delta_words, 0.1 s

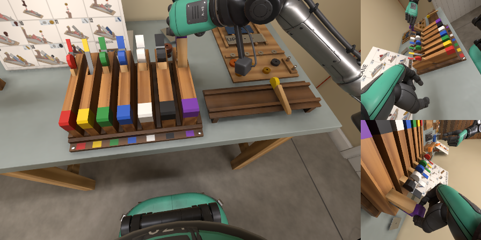R 10 248 396, -10 64 76, -99 1 -14, 12, tips 15 28 124, 15 64 125, 7 45 63, -10 42 56, -22 42 51. L -445 225 243, 0 100 1, -89 0 -46, 18, tips 15 -24 125, 15 -70 126, 7 -43 74, -10 -40 66, -21 -39 60. Base. Camera 1195, 3 88 48, 100 -3 0

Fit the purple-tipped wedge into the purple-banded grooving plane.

R right 1 down 11 near 7 tipright 1 close 12t503528490i505473489r500501500l501500500 L right 0 open 1t500500500i500500500m500499500r500500500l500500500
